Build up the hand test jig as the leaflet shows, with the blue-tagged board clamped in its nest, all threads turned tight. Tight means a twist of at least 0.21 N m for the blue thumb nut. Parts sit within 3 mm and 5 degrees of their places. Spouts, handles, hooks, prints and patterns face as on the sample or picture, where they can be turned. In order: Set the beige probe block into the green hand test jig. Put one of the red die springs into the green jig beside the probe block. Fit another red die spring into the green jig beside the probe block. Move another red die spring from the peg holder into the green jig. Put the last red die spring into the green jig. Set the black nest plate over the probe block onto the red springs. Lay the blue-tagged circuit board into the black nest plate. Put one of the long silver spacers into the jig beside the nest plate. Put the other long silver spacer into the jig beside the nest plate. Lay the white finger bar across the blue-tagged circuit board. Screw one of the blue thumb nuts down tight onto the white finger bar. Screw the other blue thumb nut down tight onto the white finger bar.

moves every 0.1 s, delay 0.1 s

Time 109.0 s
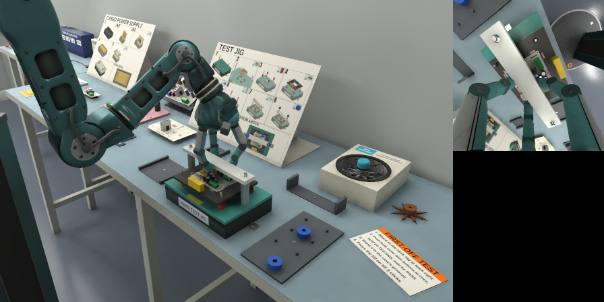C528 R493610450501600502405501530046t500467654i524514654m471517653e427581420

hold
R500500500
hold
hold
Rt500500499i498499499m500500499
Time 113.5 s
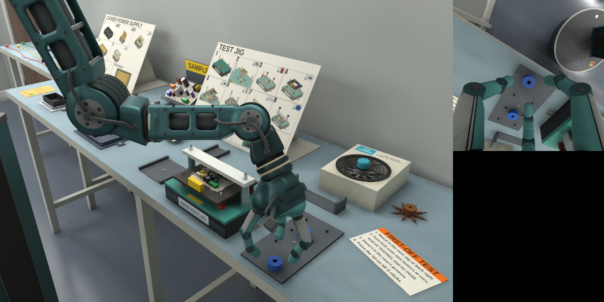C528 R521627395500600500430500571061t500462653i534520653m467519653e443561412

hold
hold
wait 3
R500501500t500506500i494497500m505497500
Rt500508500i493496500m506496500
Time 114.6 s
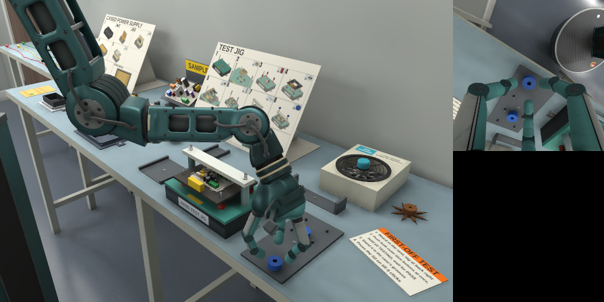C528 R521627395500600500430500571045t500469652i526515652m474515652e443561412

R500507500t500501500i498499500m501499500
R499513500t500503500i496498499m503498500
R499516500t500509497i489494495m511494496
R500515499t500501500i499499500m501499500
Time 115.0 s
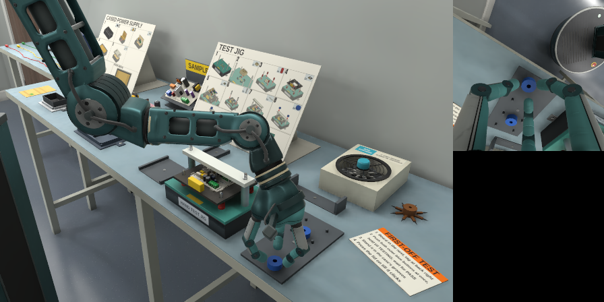C528 R521631395500600500430500571034t500474651i521512651m478513651e444561412

R500509499t500496502i505503503m495503502
Ri510506505m491505504
Ri508505503
Ri505503501
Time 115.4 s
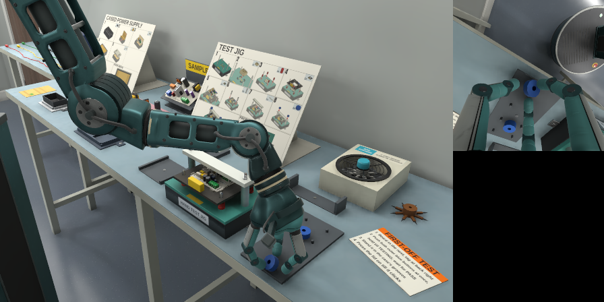C528 R521634395500600500430500571038t500473652i523514652m476514652e444560412

hold
Ri499500500m501500500
Ri498499500
hold
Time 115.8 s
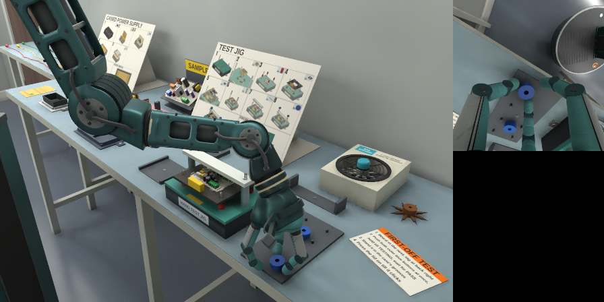C528 R521634395500600500430500571041t500472653i526515653m476514653e444560412

hold
R501489501
R501478501500498500500
R504475501500492500500
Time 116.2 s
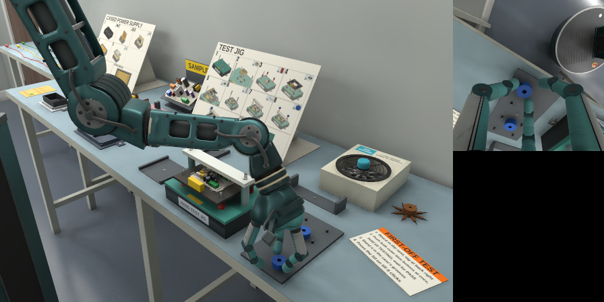C528 R521631395501600500430500571040t500472653i525514653m476514653e444560412

R505481501500486500500
R505494501500487500500
R503506501500492500500
R502508500
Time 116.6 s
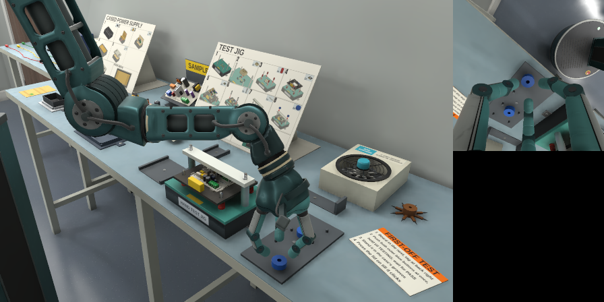C528 R523626395500600500420500559040t500472653i525514653m476514653e443561412

R501504500
hold
hold
hold
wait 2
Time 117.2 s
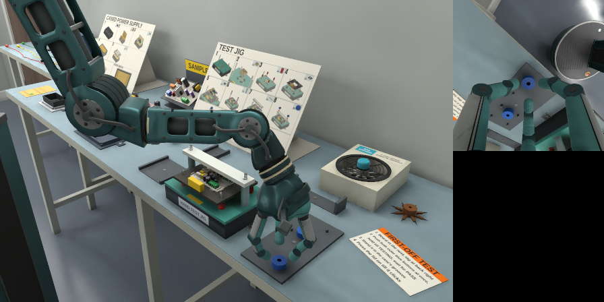C528 R523627395501600500419500558040t500472653i525514653m476514653e443561412

R500507500
R500513499
R500516499
R500514499
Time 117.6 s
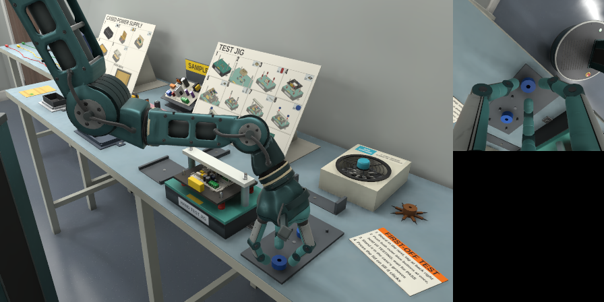C528 R523631395500600500419500558040t500472653i525514653m476514653e444561411

R500509500
hold
hold
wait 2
R500501500t500506500i495497500m504497500
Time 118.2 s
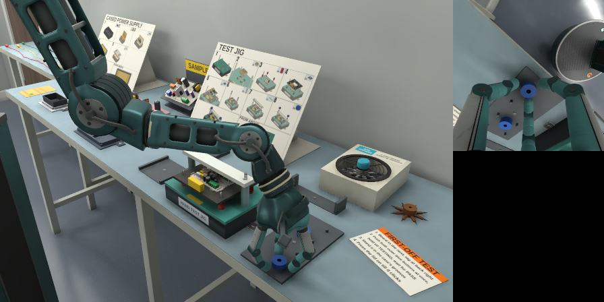C528 R523634395501600500419500558040t500472653i525514653m476514653e445560411

R500502500
Rt500506500i495497500m505497500
Rt500501499i498499499m501499499
Rt500508497i490494496m509495496
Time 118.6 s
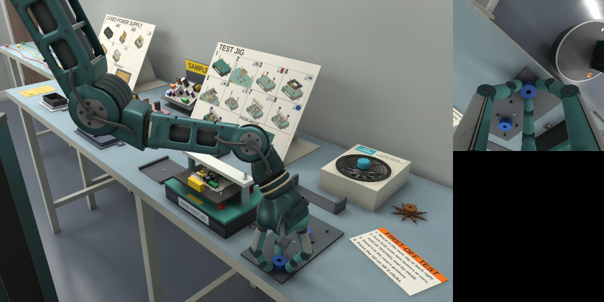C528 R523634395500600500419500558028t500478653i520511653m480511653e445560411

R500498500t500514494i483490491m517490491
R500489500
R499478501500499500500t500514494i482490490m517490491
R497464504500498500500t500513494
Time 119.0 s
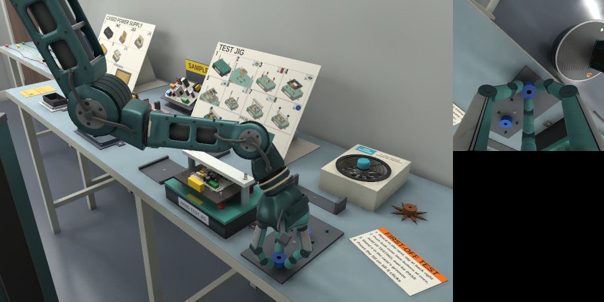C528 R523632395501600500419500558023t500481652i518510652m483510651e444560411

R494456509500496500500i483490491m516491492
R488455519500492500500
R482460528500488501500t500514494i481489490m518490491
R476469536500485501500t500515493i480488488m519489489
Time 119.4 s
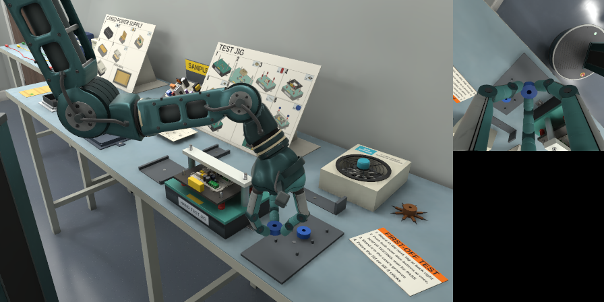C528 R520615400501600500414501552023t500481652i518510652m483510651e439562413

R473477541500483501500i480489489m519490490
R471484543500482501500t500514494i481489490m518490491
R471487544500481501500t500513494i482490490m517491491
R471489544501481501500
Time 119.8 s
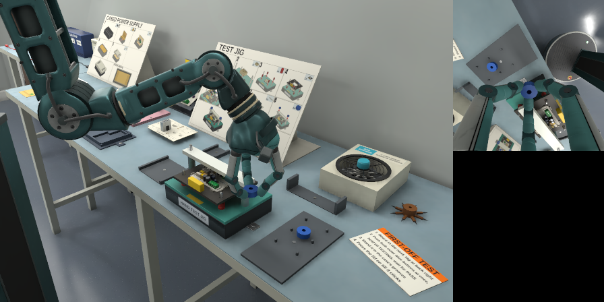C528 R509605417501600499405501530023t500481652i518510652m483510652e429564415

R471490544501482500500t500512494i483491491m516492491
R471489544501482500500i484491492m515492492
R471489544500482501500t500511495m515492492
R472489544500481501500m515492493
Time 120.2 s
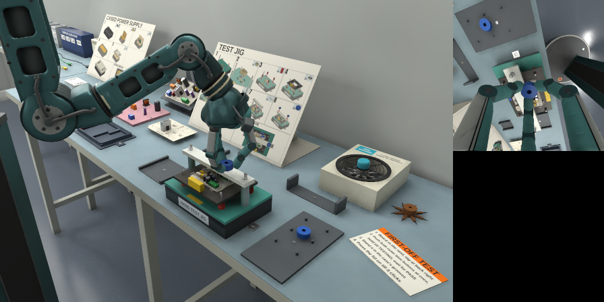C528 R497601435501600499400501504023t500481652i518510652m483510652e420564415

R472490544501481501500
R471490544501481501500
R471492544501482500500
R472497543501482500500i485491492m515493492
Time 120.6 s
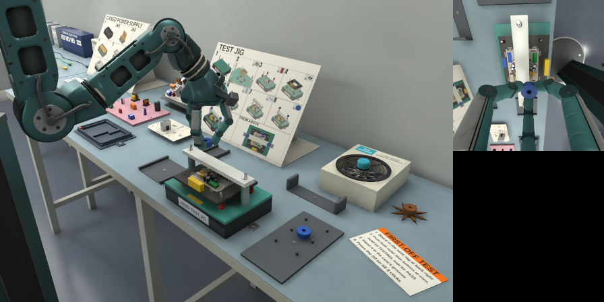C528 R485596453501600499403500477023t500481652i518510652m483510652e418564414

R475503539501484501500m514493492
R483511527500489501500m514493492
R492516514500495501500m514493493
R498513504i484491492m515493493
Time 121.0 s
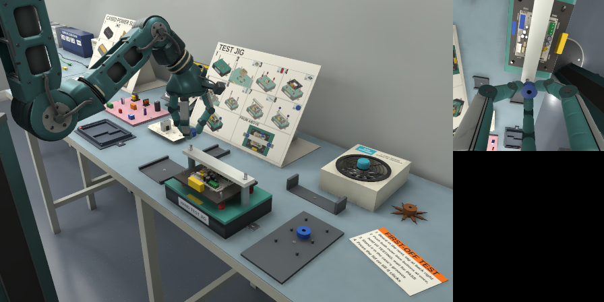C528 R476599466501600499409500459023t500481652i518510652m483510651e418564414

R500505500501500500500t500512494i483491491m516492492
Rm516492492
Rm516492492
Rm516492492
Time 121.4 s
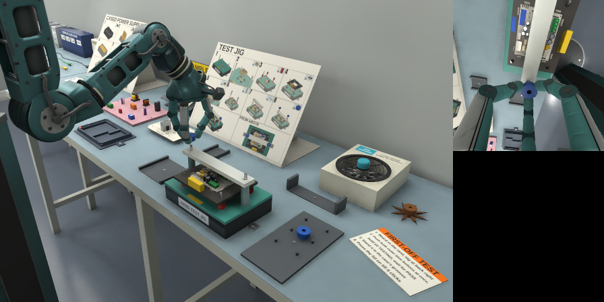C528 R476601466500600500409500459023t500481652i518510652m483510652e418564413

Ri483490491m517492492
Rm517492491
R500500500m517492491
Rm517492491
Rm517492491
Rm517492491
R501502502m517492491
R501504503m517493492
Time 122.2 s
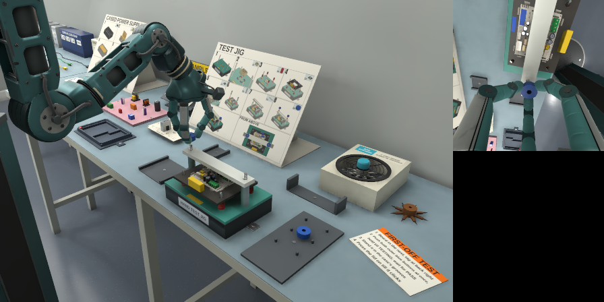C528 R476601467500600500409500459023t500481652i518510652m483510652e418564413

R501509502m517493492
R500512500m517493491
R500512499m517493492
R500509500500503500500m517493492
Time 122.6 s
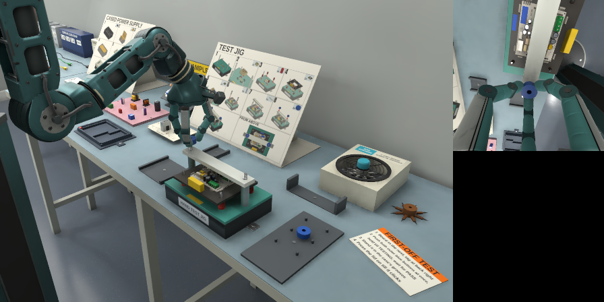C528 R476604467500600500409500459023t500481652i518510652m483510652e417564413

R500505500500519500500m517493492
R500501500500537500500m517493492
R500501501500547500500t500513494m517493491
R500501501500547500500i482490490m518493491
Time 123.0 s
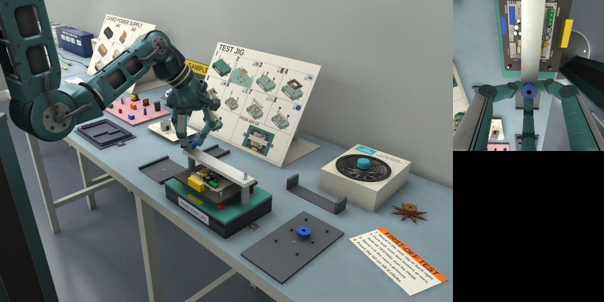C528 R476606467500600500402500482023t500481652i518510652m483510652e419564414

R500501501500531500500m518493491
R500501501500513500500m518493491
Ri481489490m518493491
R500501501500500500500m518493491
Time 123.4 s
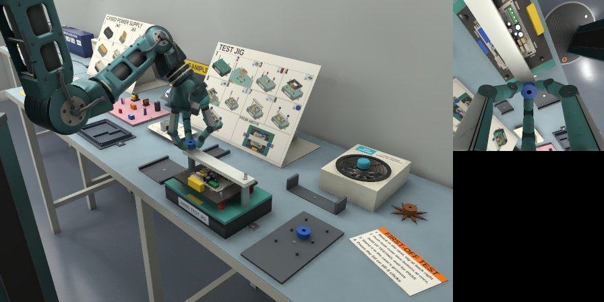C528 R476606467500600500404500527023t500481651i518510652m483510651e422564420

R501501502t500510496i486492493m514494494
R505499505t500503499i495497498m505498498
R507498510t500499500i501500500m499500500
R495498515501499500500t500498500m499501500
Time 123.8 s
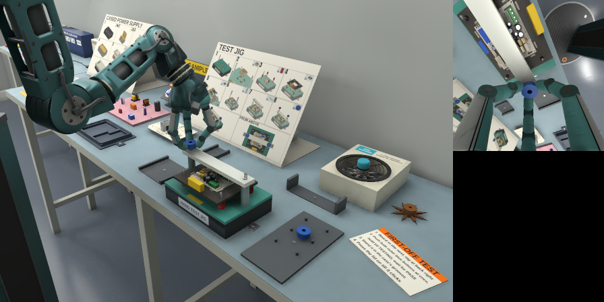C528 R477606468500600499404500527024t500482651i520512653m484509651e423564420

R481499514501497500500t500497500i498499498m497502500
R478501494500496500500t500497500i497498498m497502500
R487501471499496500500t500497499i502501499m494503500
R507502463499497501500t500497498i506504500m492505501
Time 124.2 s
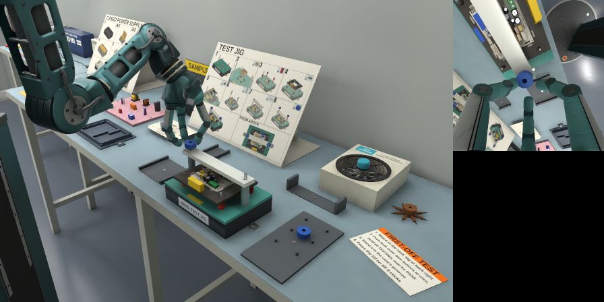C528 R473605470502600501403502523035t500469654i521512652m481511651e422564420

R525501475500498502500t500501497i506503501m493504501
R531499506500497500500t500498500m495503501
R524500530499497499500
R499501536499497500500t500500501m508496498
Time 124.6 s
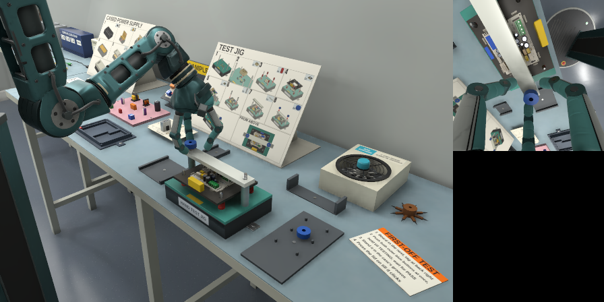C528 R480606465501600500402500519049t500468652i527515652m469518653e421564418

R474501524500497500500m502499499
R464500500502497500500
R472500475501497499500i492495498
R498499464500497500500i498499499
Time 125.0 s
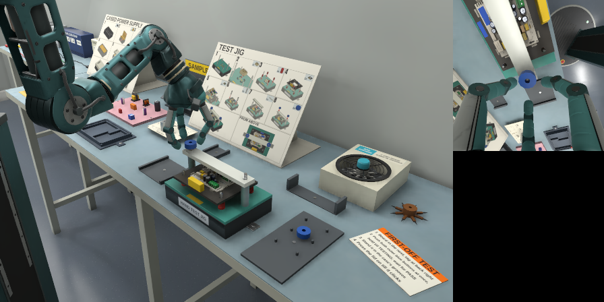C528 R472606470500600500401500514049t500467653i528516653m473516652e422564420

R521501469499497501500
R534500495500497501500t500506498
R530500521500497500500t500501499
R510501534499498499500m507496499
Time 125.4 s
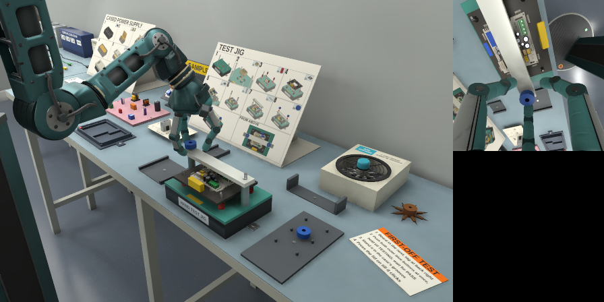C528 R479606463500600500400500509051t500469652i527516652m467519653e419564415

R484501533499497500500t500499501m505497500
R466500510500497500500m502499500
R465500488502497499500i491495499
R486500468501497500500m499500500
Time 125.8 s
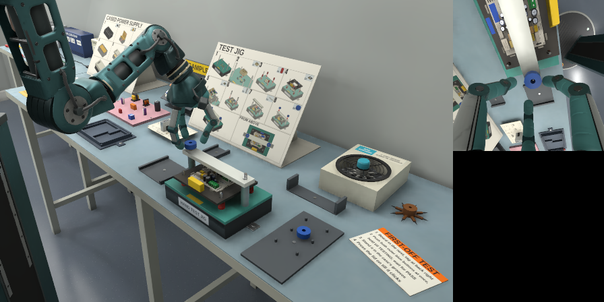C528 R473606471500600499400500505049t500468653i530517653m473516652e422564420

R512500465500497501500t500502499i498499500
R529501481499498501500t500508498
R535500508500497500500i501500500
R521499530500497499500t500501500
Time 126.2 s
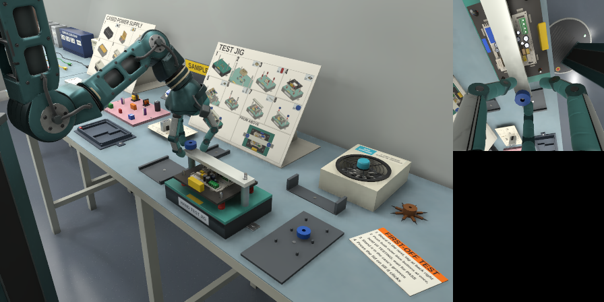C528 R478606462500600500400500501051t500468652i527515652m467519653e417564413

R498501536500497500500m507496499
R473501522500497500500t500499500
R462500500501497500500m501499500
R474500476501497499500i491495498
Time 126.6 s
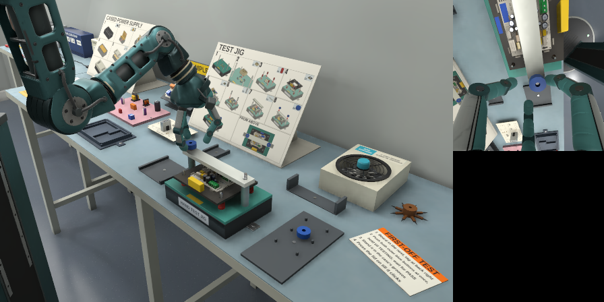C528 R475606472500600500400500496051t500468652i532519653m473516653e422564420

R498500464500497500500
R523501471499498501500t500504499i499499500
R536500493500498501500t500507499
R528500520500497500500t500502500
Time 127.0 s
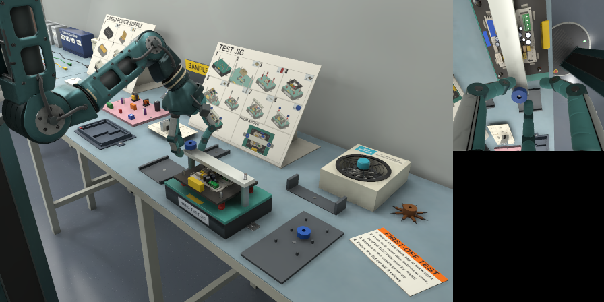C528 R476606462500600500400500492049t500467652i527516652m471517653e416564411

R511500536499497499500
R484501530500497499500m506496498
R467500511500497499500m502499499
R466500487501497500500
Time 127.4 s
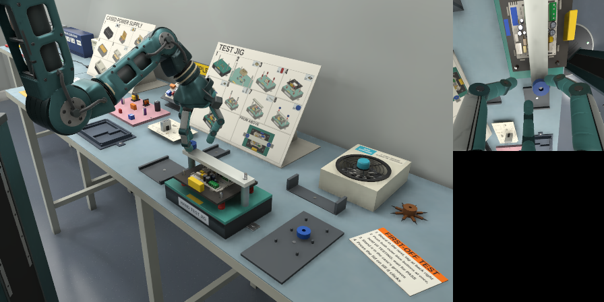C528 R478606472500600499401500487053t500468653i535520654m473516652e422564419

R483499468501497500500i493496498
R511500468501497500500i498499500
R531502479499498501500
R534501507500498501500t500505498
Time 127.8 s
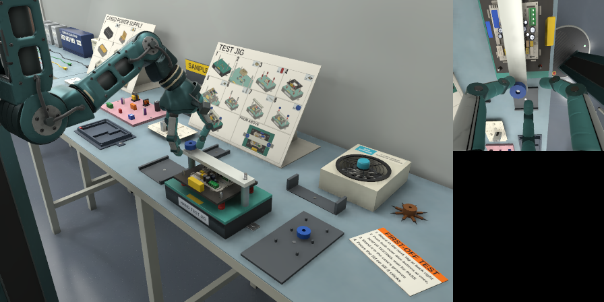C528 R475606462501600500402501483048t500466653i527516652m473516652e415564410

R521500530500497500500t500501499
R497500535499497499500
R473500524499497499500t500499501
R464500497501497500500
